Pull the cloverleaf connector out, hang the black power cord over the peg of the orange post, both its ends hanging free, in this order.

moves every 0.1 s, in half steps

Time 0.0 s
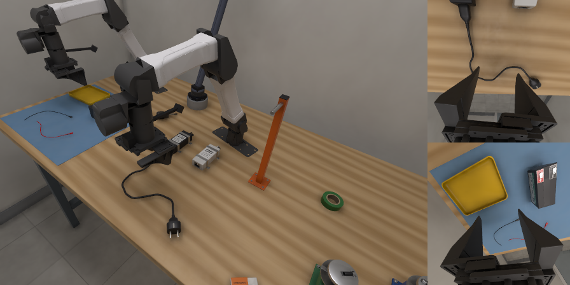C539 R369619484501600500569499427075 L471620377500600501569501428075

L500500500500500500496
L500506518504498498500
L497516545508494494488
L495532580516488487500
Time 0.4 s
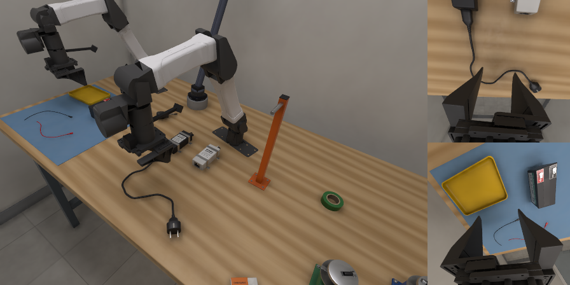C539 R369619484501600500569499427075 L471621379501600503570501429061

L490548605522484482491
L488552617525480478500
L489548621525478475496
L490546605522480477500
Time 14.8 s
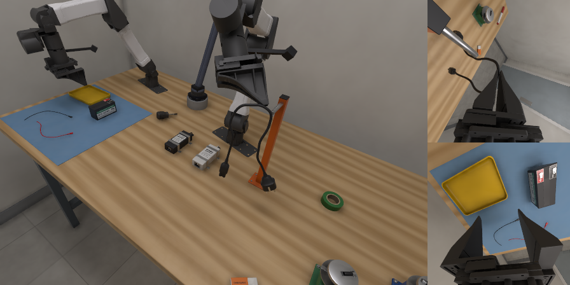C539 R369619484501600500569499427075 L533560360519558421491421440005

hold
hold
hold
hold
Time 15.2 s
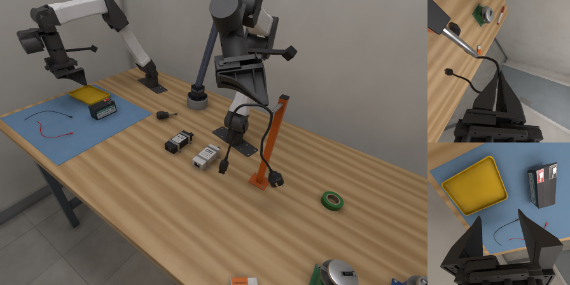C539 R369619484501600500569499427075 L533560360519558421491421440005

hold
hold
hold
hold
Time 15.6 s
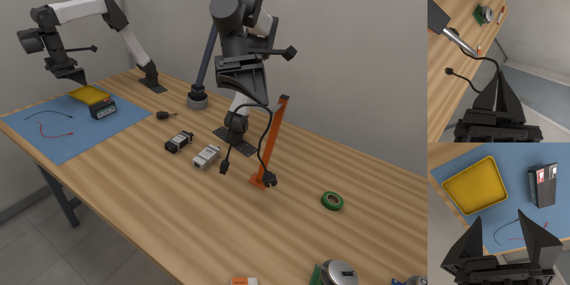C539 R369619484501600500569499427075 L533560360519558421491421440005

hold
hold
hold
hold
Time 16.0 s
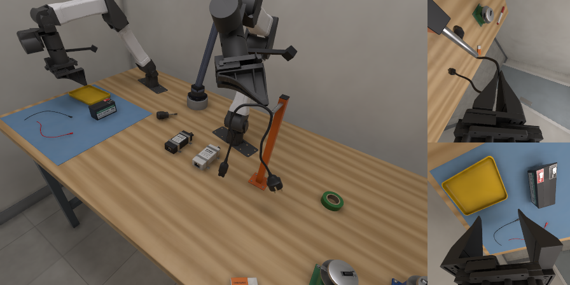C539 R369619484501600500569499427075 L533560360519558421491421440005

hold
hold
hold
hold
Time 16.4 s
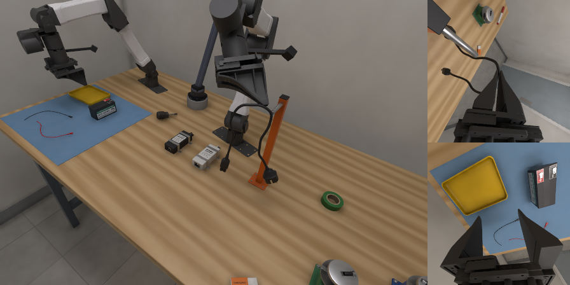C539 R369619484501600500569499427075 L533560360519558421491421440005

hold
hold
hold
hold
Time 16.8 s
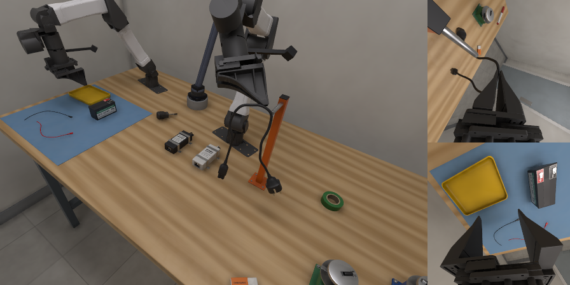C539 R369619484501600500569499427075 L533560360519558421491421440005

hold
hold
hold
hold
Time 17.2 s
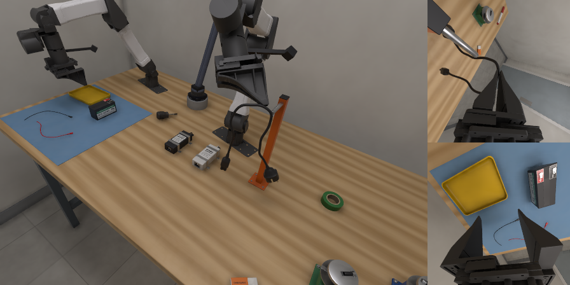C539 R369619484501600500569499427075 L533560360519558421491421440005

hold
hold
hold
hold
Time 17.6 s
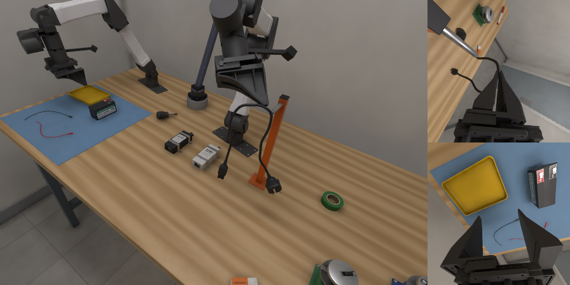C539 R369619484501600500569499427075 L533560360519558421491421440005

hold
hold
hold
hold
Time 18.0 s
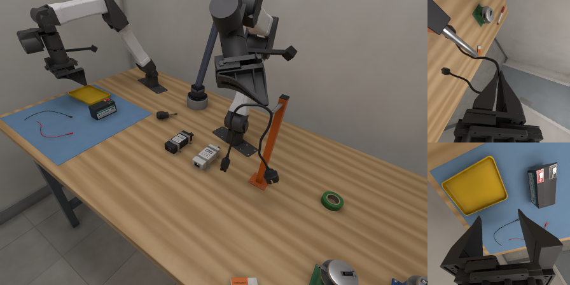C539 R369619484501600500569499427075 L533560360519558421491421440005

hold
hold
hold
hold
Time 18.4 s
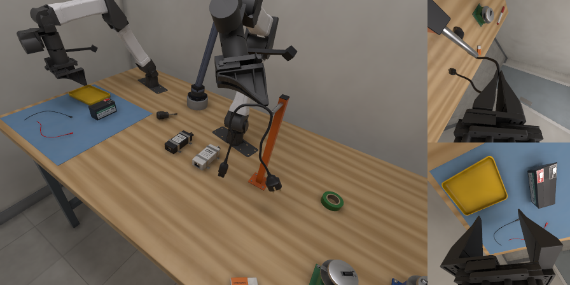C539 R369619484501600500569499427075 L533560360519558421491421440005

hold
hold
hold
hold
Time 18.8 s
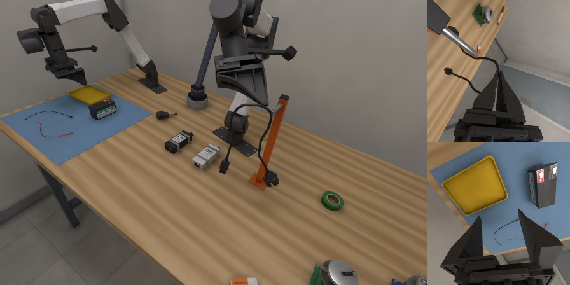C539 R369619484501600500569499427075 L533560360519558421491421440005

hold
hold
hold
hold
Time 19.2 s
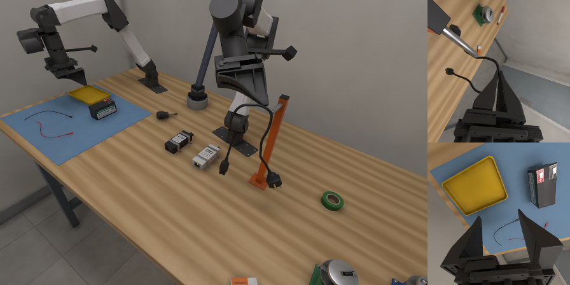C539 R369619484501600500569499427075 L533560360519558421491421440005

hold
hold
hold
hold
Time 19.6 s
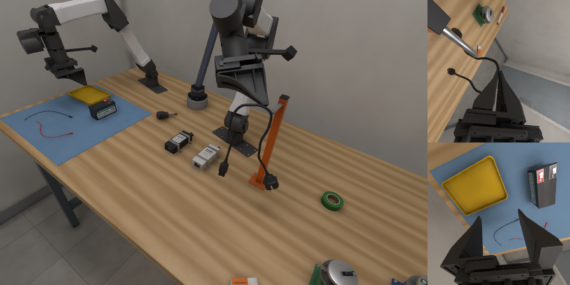C539 R369619484501600500569499427075 L533560360519558421491421440005

hold
hold
hold
hold
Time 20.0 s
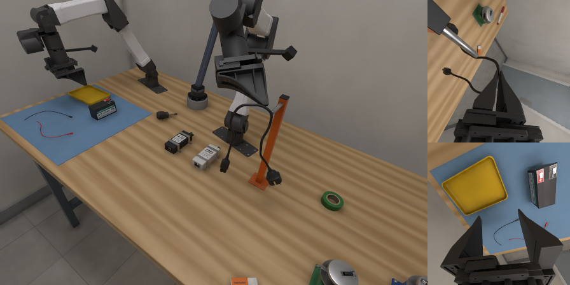C539 R369619484501600500569499427075 L533560360519558421491421440005

hold
hold
hold
hold
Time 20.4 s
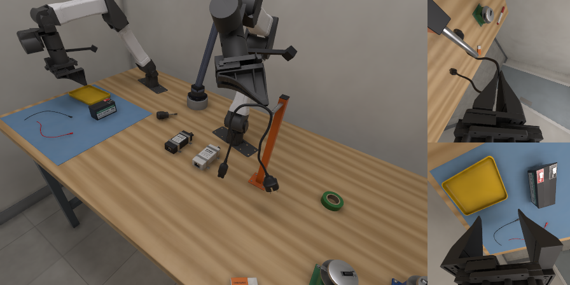C539 R369619484501600500569499427075 L533560360519558421491421440005

hold
hold
hold
hold
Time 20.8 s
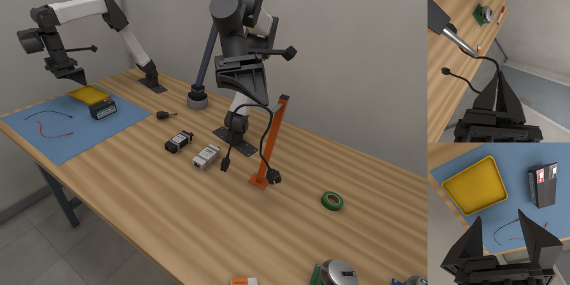C539 R369619484501600500569499427075 L533560360519558421491421440005

hold
hold
hold
hold
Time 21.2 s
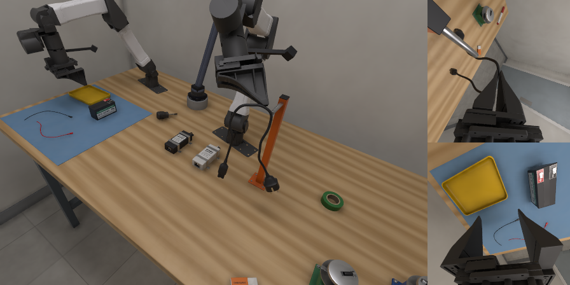C539 R369619484501600500569499427075 L533560360519558421491421440005

hold
hold
hold
hold
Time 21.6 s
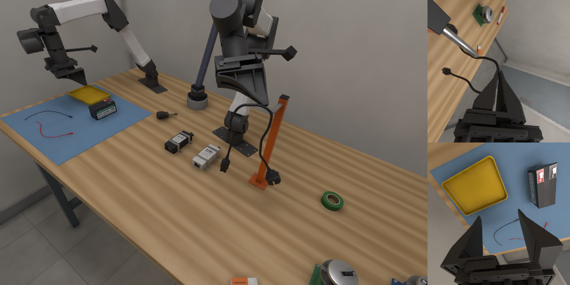C539 R369619484501600500569499427075 L533560360519558421491421440005

hold
hold
hold
hold
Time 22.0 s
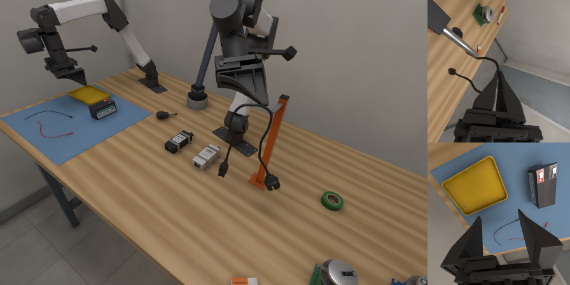C539 R369619484501600500569499427075 L533560360519558421491421440005

hold
hold
hold
hold
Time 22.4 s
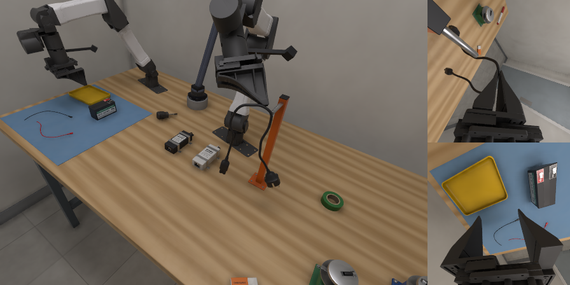C539 R369619484501600500569499427075 L533560360519558421491421440005

hold
hold
hold
hold
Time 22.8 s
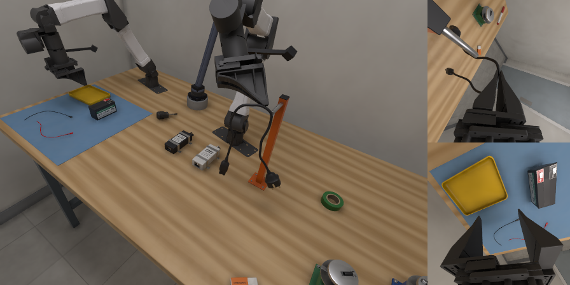C539 R369619484501600500569499427075 L533560360519558421491421440005

hold
hold
hold
hold
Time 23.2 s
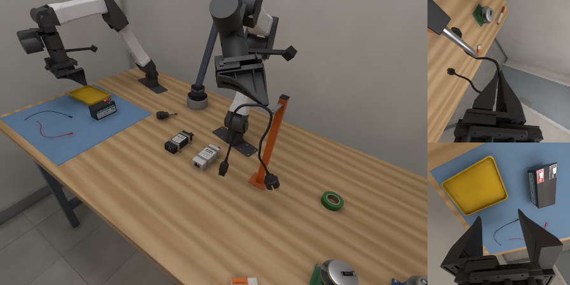C539 R369619484501600500569499427075 L533560360519558421491421440005

hold
hold
hold
hold
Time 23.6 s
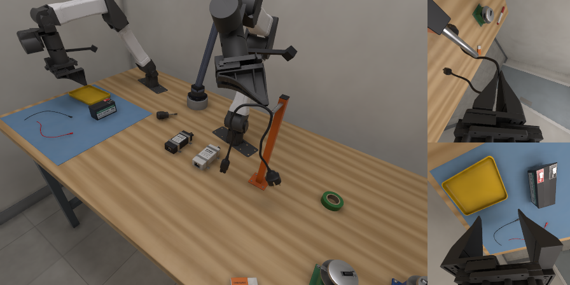C539 R369619484501600500569499427075 L533560360519558421491421440005

hold
L512498505498498501500
L525502516502496499500
L539504531502494499500
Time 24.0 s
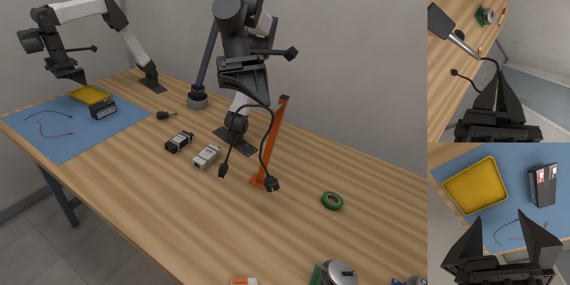C539 R369619484501600500569499427075 L535560361520559422492421439005

L547506545501492497500
L547506554501492497500
L542508557501494497500
L529514550502496499500
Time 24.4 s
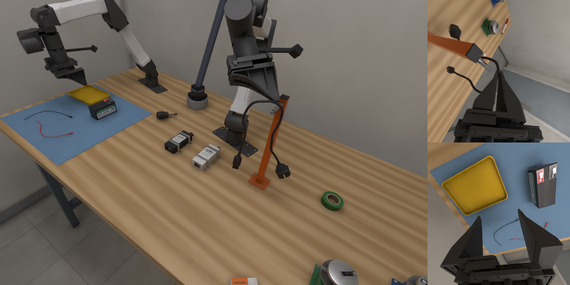C539 R369619484501600500569499427075 L542562370524560423494422438005

L514522540503500501500
L503528528
L497530520504500498500
L493526513504502498500
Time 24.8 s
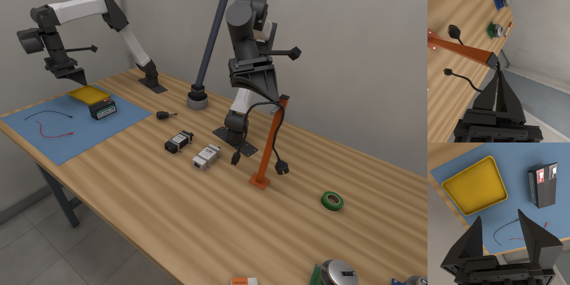C539 R369619484501600500569499427075 L543565374525560424493423437005

L491526509
L493526508
hold
hold
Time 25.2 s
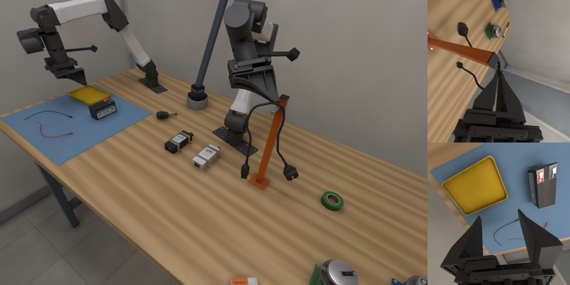C539 R369619484501600500569499427075 L543566375525558423493421439005

hold
hold
hold
hold
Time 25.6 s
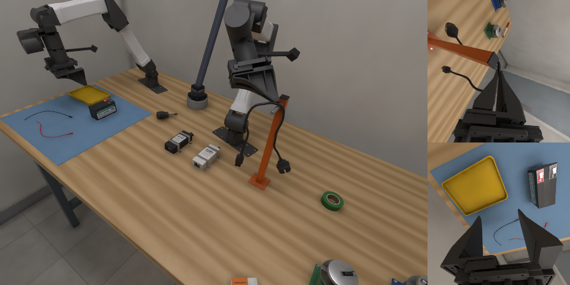C539 R369619484501600500569499427075 L543566374525558423493421439005

hold
hold
hold
hold
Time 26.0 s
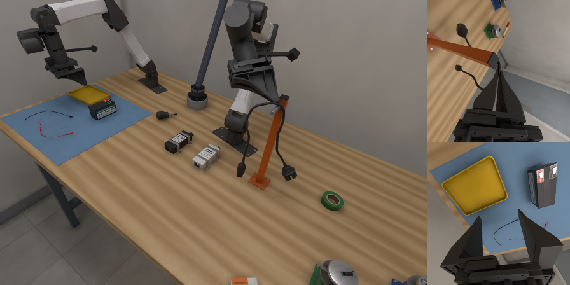C539 R369619484501600500569499427075 L543566374525558423493421439005

hold
hold
L494512506505502502527
L496502505498500501500
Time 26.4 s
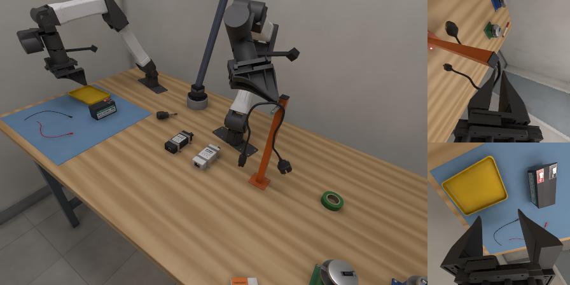C539 R369619484501600500569499427075 L543565374525558422493421439025

L498494508498500501500
L502488512
L502482517498502501500
L499470519495506503500
